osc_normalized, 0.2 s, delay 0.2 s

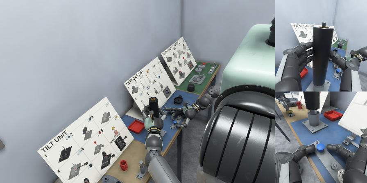R 454 -305 21, 56 73 -40, 81 -57 9, 27, tips 0 -24 129, 23 102 129, 0 21 130, -23 102 129. L 505 -175 196, 51 -86 1, -86 -51 0, 42, tips 0 31 144, 23 -29 146, 0 -29 146, -23 -29 146. Base. Camera 71 464 828, 53 -65 -54, -81 -57 -12

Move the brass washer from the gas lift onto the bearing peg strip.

[-0.004, -0.002, 0.095, 0.000, 0.000, 0.000, 0.63, 0.000, 0.012, -0.007, 0.000, -0.006, 0.006, 0.000, -0.019, -0.006, 0.000, -0.006, 0.006, 0.000, 0.000, 0.000, 0.000, 0.000, 0.000, 0.56, 0.000, 0.000, 0.000, 0.000, 0.000, 0.000, 0.000, 0.000, 0.000, 0.000, 0.000, 0.000, 0.000, 0.000, 0.000]
